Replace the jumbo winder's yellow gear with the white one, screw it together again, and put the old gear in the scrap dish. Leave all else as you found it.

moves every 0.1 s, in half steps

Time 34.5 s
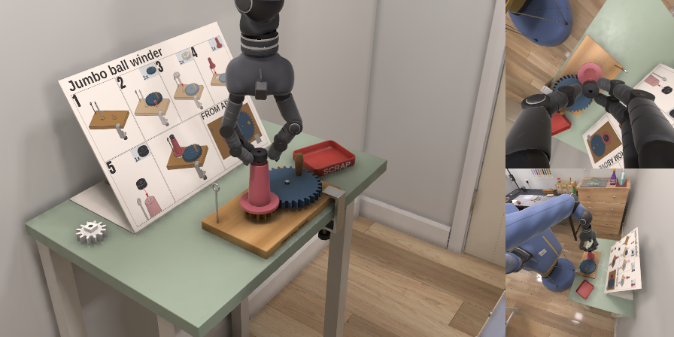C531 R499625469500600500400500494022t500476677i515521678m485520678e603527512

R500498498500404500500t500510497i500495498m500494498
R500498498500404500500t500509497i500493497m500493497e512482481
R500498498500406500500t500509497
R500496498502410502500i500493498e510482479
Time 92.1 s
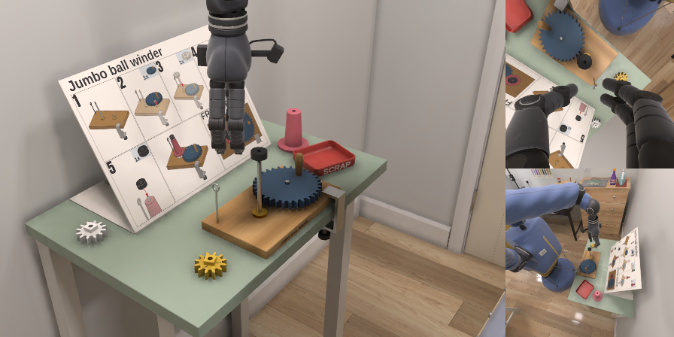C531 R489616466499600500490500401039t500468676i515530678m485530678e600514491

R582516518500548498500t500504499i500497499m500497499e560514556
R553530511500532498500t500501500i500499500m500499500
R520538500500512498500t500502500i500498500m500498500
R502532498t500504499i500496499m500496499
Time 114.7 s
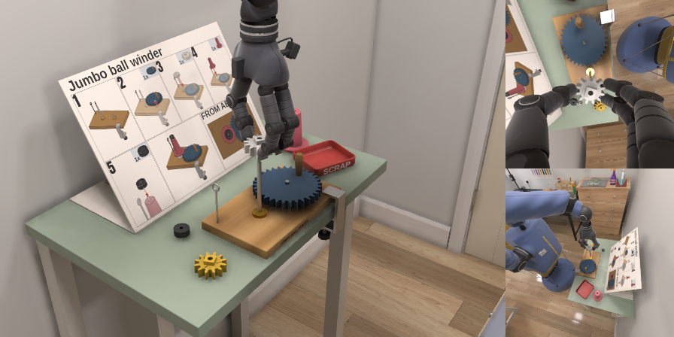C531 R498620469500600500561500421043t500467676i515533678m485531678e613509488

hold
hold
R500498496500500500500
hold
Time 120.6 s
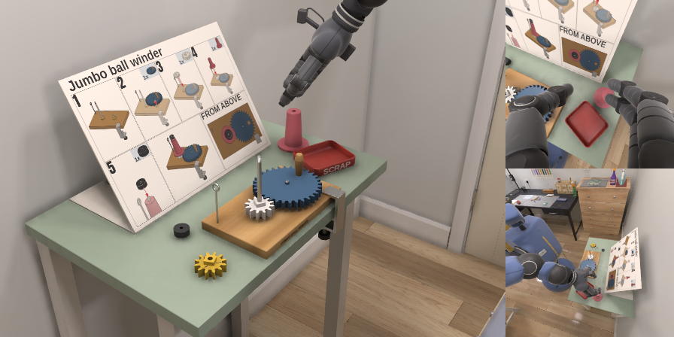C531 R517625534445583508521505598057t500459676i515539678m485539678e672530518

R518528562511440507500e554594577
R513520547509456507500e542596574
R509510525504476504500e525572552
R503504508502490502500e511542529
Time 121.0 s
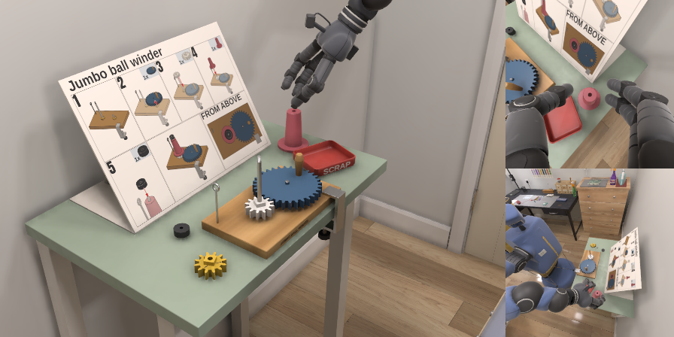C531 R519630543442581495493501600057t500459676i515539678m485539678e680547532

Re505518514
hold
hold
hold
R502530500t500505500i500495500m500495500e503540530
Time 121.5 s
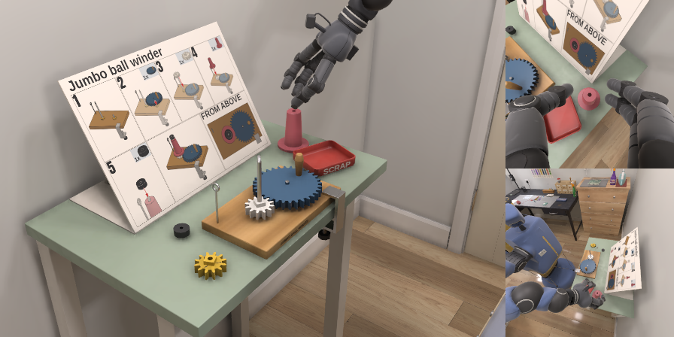C531 R519630543441581496493500600057t500459676i515539678m485539678e681549533

R502560498e503574552
R502572500i500495500m500495500e502588558
R502560500e501582550
R502536498t500505499i500496499m500496499e501558534
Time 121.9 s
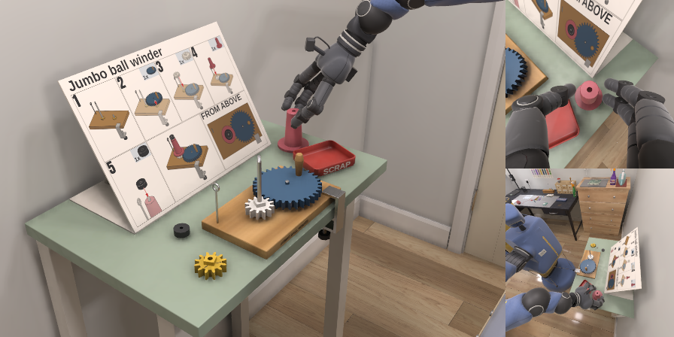C531 R519644543441581495493500600048t500464676i515534678m485534678e681565544

R500514496t500502500i500499500m500498500e502536518
Rt500500501m500499500e503518508
Rm500501500
Rt500499500m500501500
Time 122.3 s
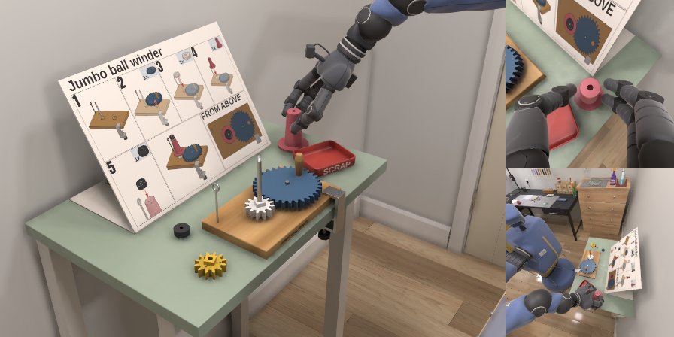C531 R519646543441581496493500600045t500465677i515533678m485533678e681569546

hold
Rt500505500i500496500m500496500
Rt500505500i500495500m500495500
Rt500505500i500495500
Rt500505500i500495500m500495500
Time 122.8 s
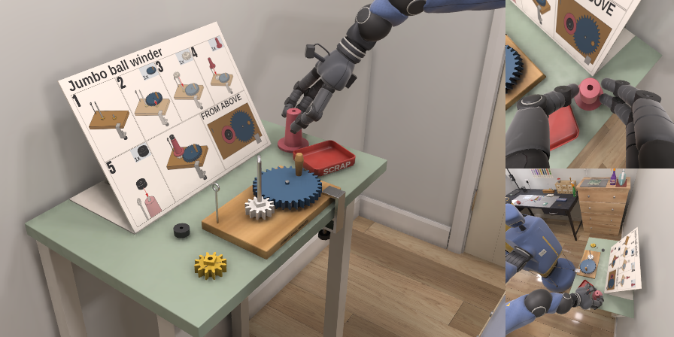C531 R519646543441581496493500600036t500470677i515529678m485529678e681569546

Rt500505500i500495500m500495500
Rt500505500i500495500
Rt500505500i500495500m500495500
Rt500500499i500495500m500501500
Rt500503499i500499500m500498500
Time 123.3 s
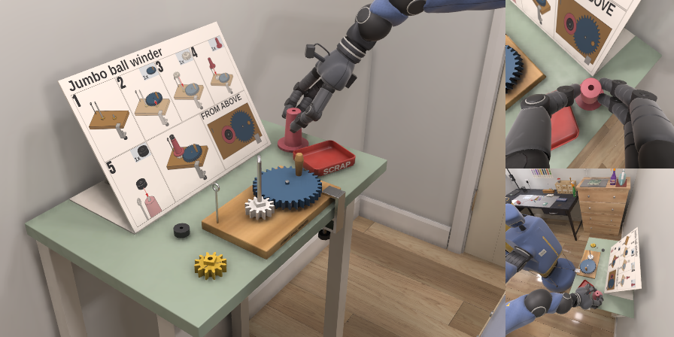C531 R519646543441581496493500600028t500474677i515524678m485525678e681569546

Rt500507498i500496499m500496499
Rt500511497i500495498m500492498
Rt500511496i500493497
R500494498i500492497m500491497
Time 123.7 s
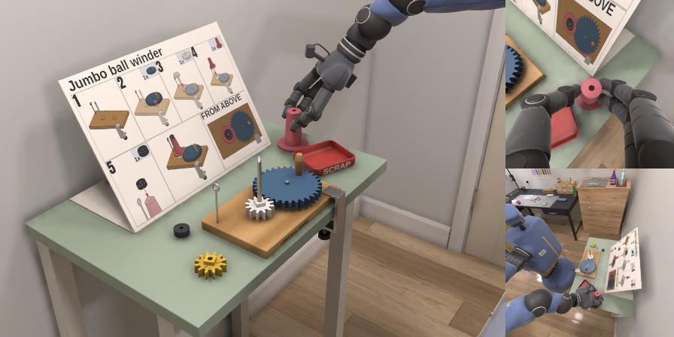C531 R519646543441581496493500600026t500475676i515523678m485525678e681569546

R500472498t500510497
R500444496
R500412496
R500390496e504462478
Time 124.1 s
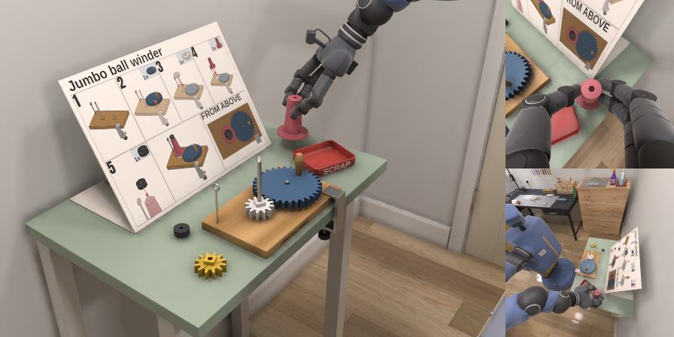C531 R519635543441581495493500600026t500475676i515523678m485525678e681566544

R499380492e501452472
R496380482500502500500e495450470
R490392459502508498500e483456476
R483410429502514498500e470466485
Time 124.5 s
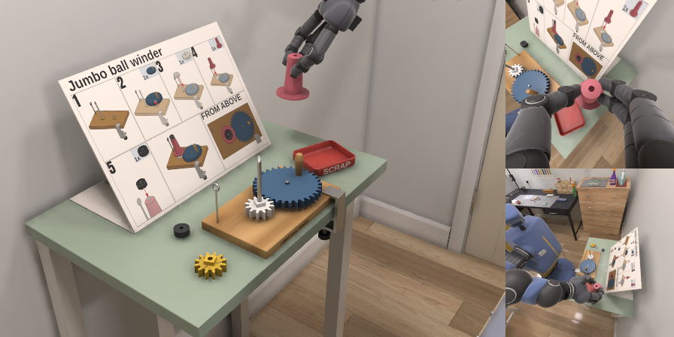C531 R518610539441581497495500600026t500475676i515523678m485525678e680555538

R474442402500518496500
R470470386500522496500
R468488379500524498500
R470494378500522500500e446442465
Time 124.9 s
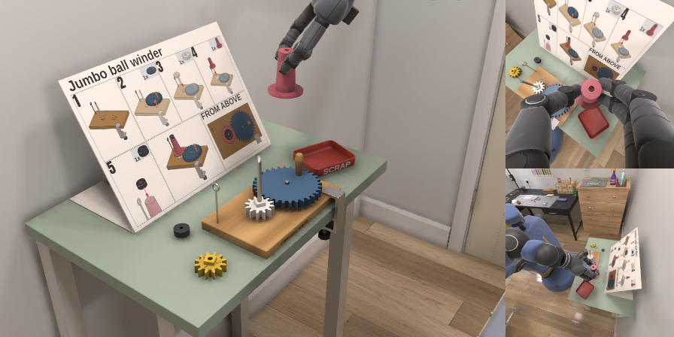C531 R512602516443582507512500599026t500475676i515523678m485525678e669543532

R470498380500522500500e441438458
R470498378500522500500e433436451
R470498378500522500500e426436443
R470498380500522500500e421434436
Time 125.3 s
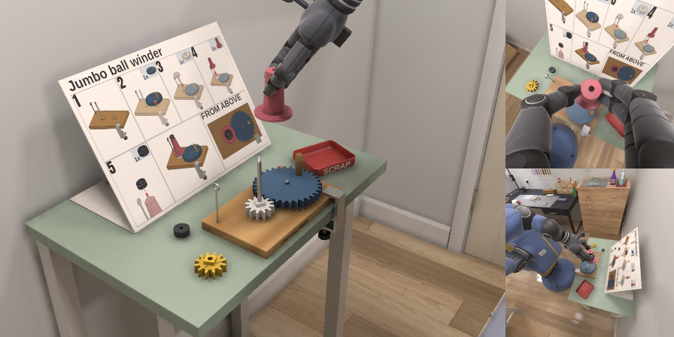C531 R506602490445582517529499596026t500475676i515523678m485525678e654528520

R470500382500522502500e419436430
R471506390500520502500e423444431
R482524425500514502500e441470456
R492536463500506502500e463494488
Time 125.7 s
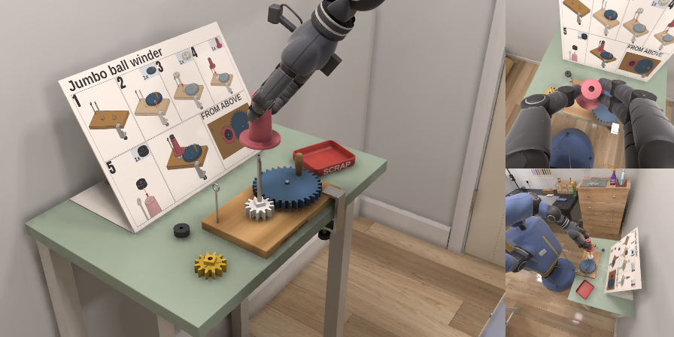C531 R500605468447581526542499591026t500475676i515523678m485525678e637516505

R499526490e484504506
R500508496498500500500
R502498496
hold
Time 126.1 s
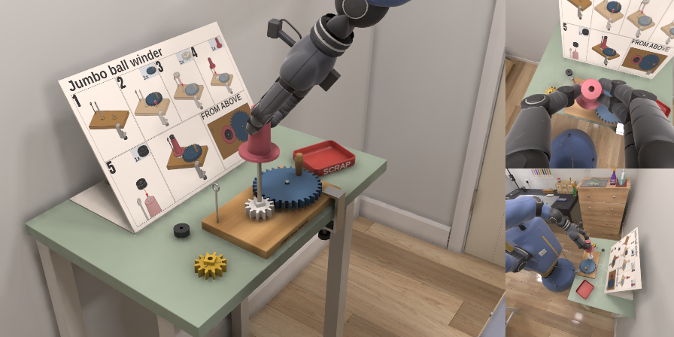C531 R500609467447581525543500590026t500475676i515523678m485525678e634516505

hold
R500500498
R502504496
R502508496
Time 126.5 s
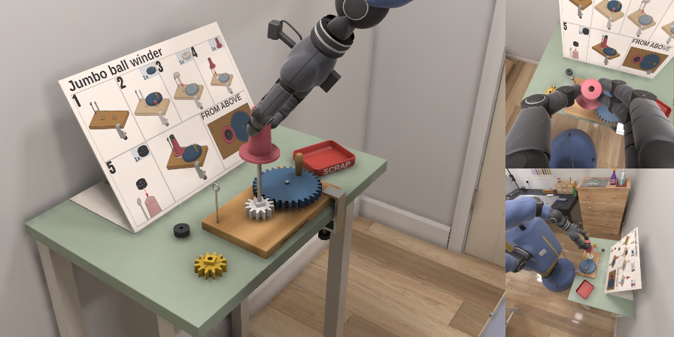C531 R500610467447581525543500590026t500475676i515523678m485525678e634516506

R502508496
R500508498
R500508498
R500510498
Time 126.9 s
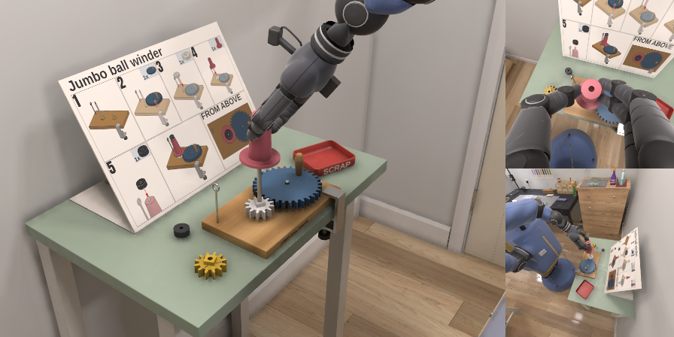C531 R500612467447581525543500590026t500475676i515523678m485525678e633516506

R500510496
R500508496
R500508498
R502508498
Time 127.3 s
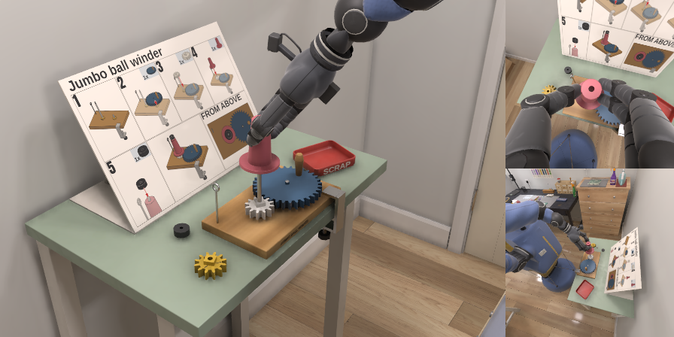C531 R500615467447581525543500590026t500475676i515523678m485525678e632517507

R502508498
R500508496
R500508496
R500506496
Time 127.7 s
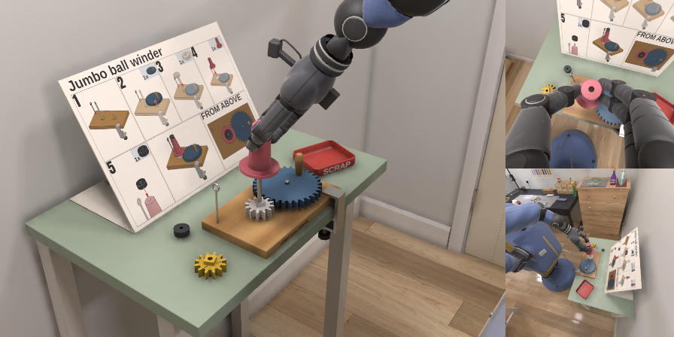C531 R500617467447581525543500590026t500475676i515523678m485525678e631518508

hold
hold
hold
R500518498e494504503
R500538498
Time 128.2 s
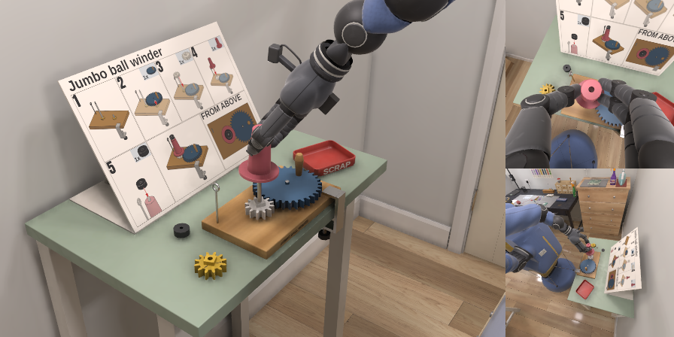C531 R500620467447581525543500590026t500475676i515523678m485525678e630518508

R500550498
R500552498
R500548498
R502538498e479508506
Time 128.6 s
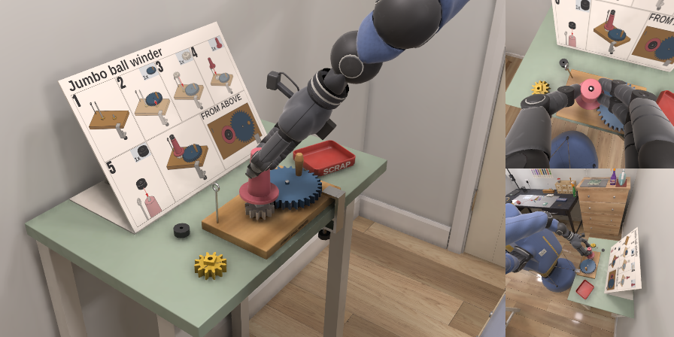C531 R500631467447581525543500590026t500475677i515523678m485525678e624521511

R502520498e490502501
Re498504504
hold
hold
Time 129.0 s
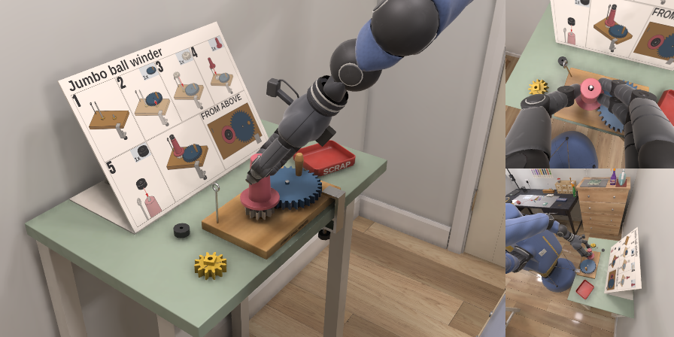C531 R500633468447581525543500590026t500475677i515523678m485524678e622521510

R502496496
R502500496
R502506496
R502508496
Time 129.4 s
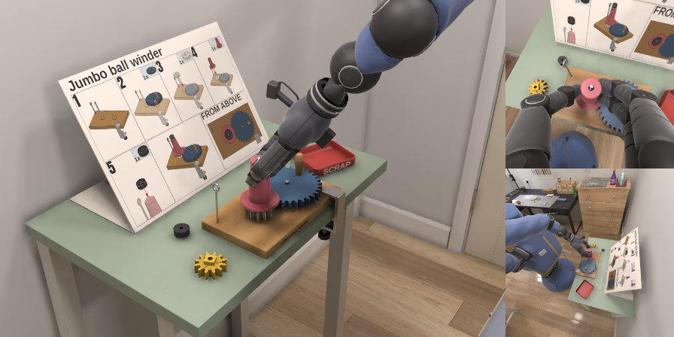C531 R500634467447581525543500590026t500475677i515523678m485524678e621521511

R504508496
R504508496
R504508498
R500496498
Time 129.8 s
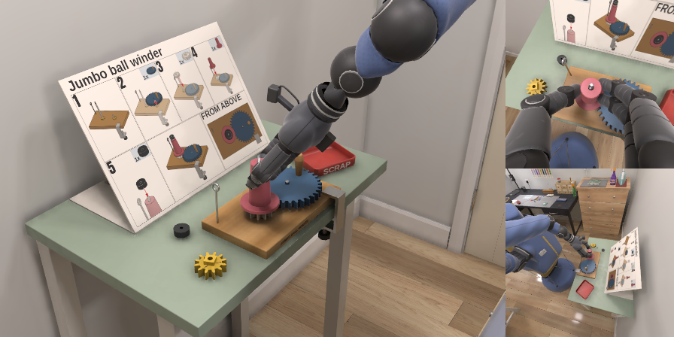C531 R500636467447581525543500590026t500475677i515523678m485524677e620522511

R502496498
R502498496
hold
hold
hold
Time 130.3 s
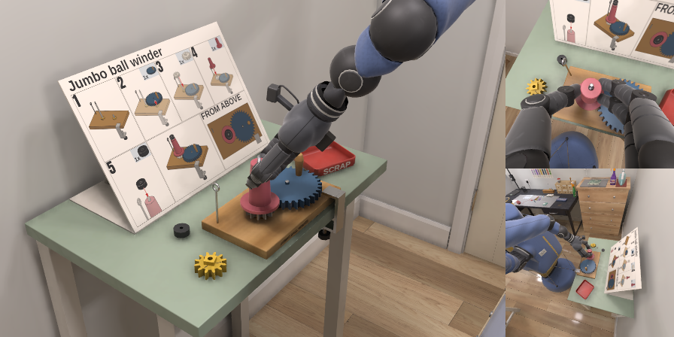C531 R500635467447581525543500590026t500475677i515523678m485524677e620522511

R502496498500498500500t500508497i500495498m500494498
R502496498500496500500t500503499i500498499m500498499
R502494496500500500500t500499500i500501500m500501500
R502488496t500498500i500502500m500502500
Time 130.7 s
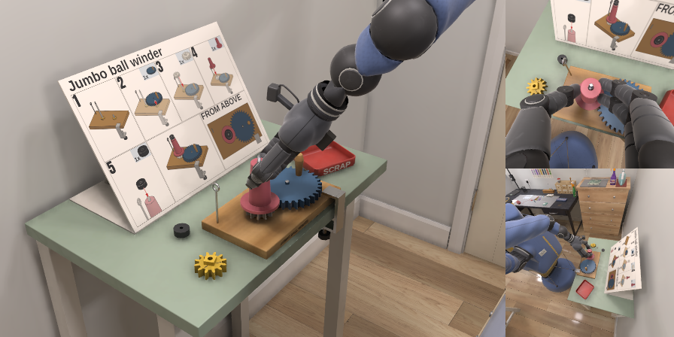C531 R500635467447581525542500591028t500473677i515524678m485525677e621522512

R502464496502502500500t500497500i500503500m500503500
R500436496t500496500i500504500m500504500
R489406495502496496500t500492500i500508500m500507500e540480480
R473396493503488490500e527476471
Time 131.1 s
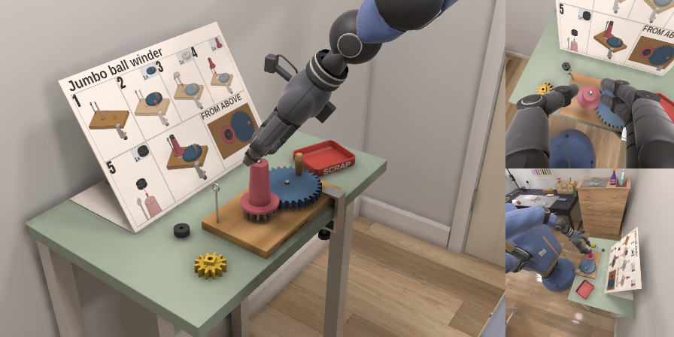C531 R498620467448582525541498591040t500467677i515530678m485530677e627519509

R436424482509470473500t500496500i500505500e462480464
R397468474512452459500e395486452
R383502472509444455500i500501500m500501501e368494447
R391514473508442459500e372502443
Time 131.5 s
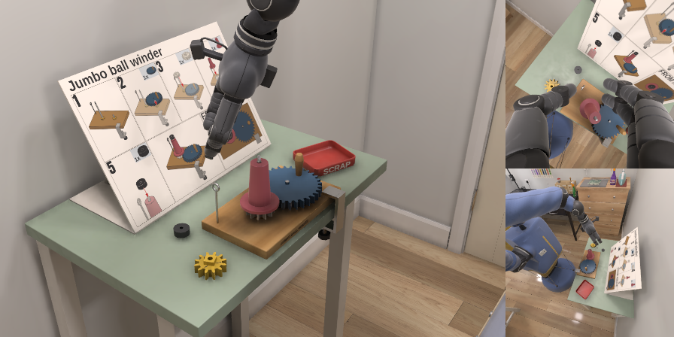C531 R478615462468593515504485599045t500465677i515533678m485533678e609515498

R409536477504440461500e374514448
R424564482500436462500e375526454
R447594489497440466500
R471612495495448472500
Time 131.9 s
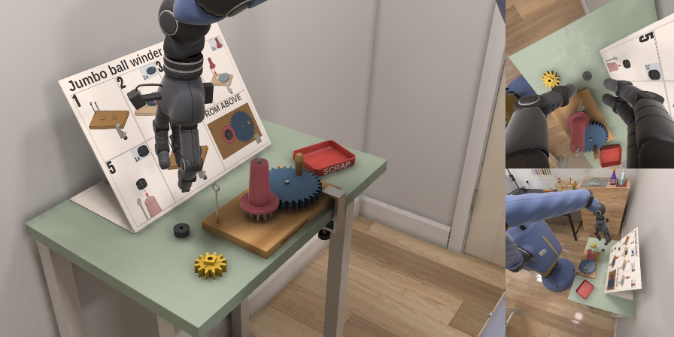C531 R464631459491599505456492590046t500465677i515533678m485534678e582520487

R492602499494460481500
R500580498495470486500
R502548498497482492500
R500520496498492496500
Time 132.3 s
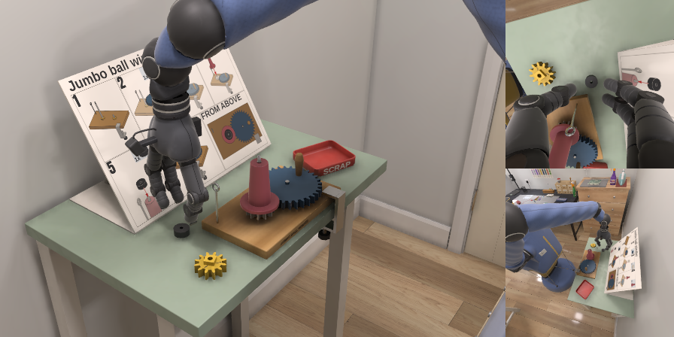C531 R464647458500600500439500579046t500465677i515533678m485534678e571527487

R500504498
hold
hold
hold
R500520498t500505500i500495500m500494500
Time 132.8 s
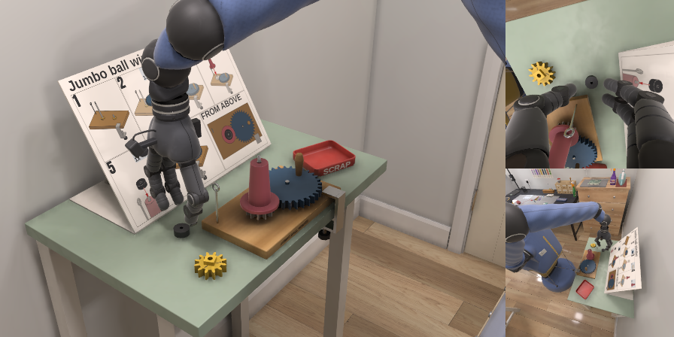C531 R464647458500600500439500579046t500465677i515533678m485534678e571527488

R500540500
R498548500t500501500i500499500m500499500
R500542498t500505499i500497500m500497499
R502528498t500501500i500499500m500499500
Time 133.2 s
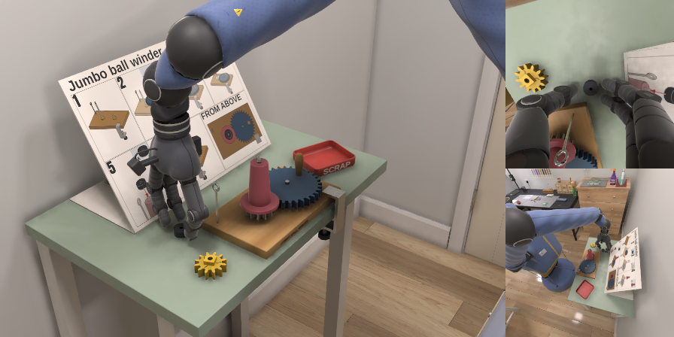C531 R463657459501600500439501579038t500469677i515530678m485530678e567531491

R502510498
hold
hold
hold
Rt500506500i500495500m500494500
